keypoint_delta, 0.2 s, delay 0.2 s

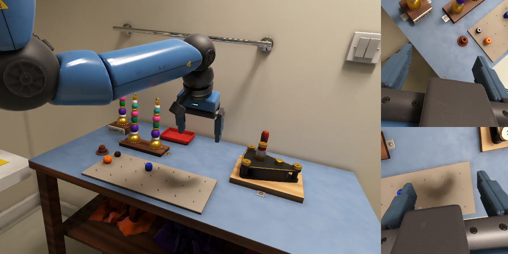R 48 241 598, 14 93 34, 93 0 -37, 94. L -390 169 759, 60 77 23, 36 0 -93, 94. Camera 399, 3 36 93, 100 -10 0

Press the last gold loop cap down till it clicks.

R496457480499499502499501502 L500500500
